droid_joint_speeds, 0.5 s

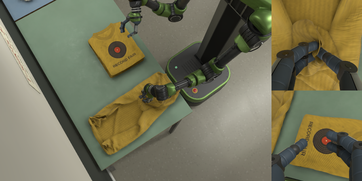R joints 31 9 127 68 -114 72, 535 -307 1051, 70 15 -69, 21 -98 0, 34, tips 0 -26 145, 12 25 146, -12 25 146. L joints -8 23 84 38 -87 95, 658 71 875, 28 -2 -96, -5 -100 0, 0, tips 0 6 146, 12 -5 147, -12 -6 148. Torso joints 610. Base. Camera 987 468 2715, -16 -25 -96, -82 58 -1

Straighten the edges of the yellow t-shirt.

[0.00, 0.00, 0.00, 0.00, 0.00, 0.00, 0.73, 0.000, 0.000, 0.000, 0.000, 0.000, 0.000, 0.000, 0.000, 0.000, 0.03, -0.02, -0.03, 0.01, -0.06, 0.02, 1.00, 0.000, 0.000, 0.000, 0.000, 0.000, 0.000, 0.000, 0.000, 0.000, 0.000, 0.000, 0.000, 0.000]
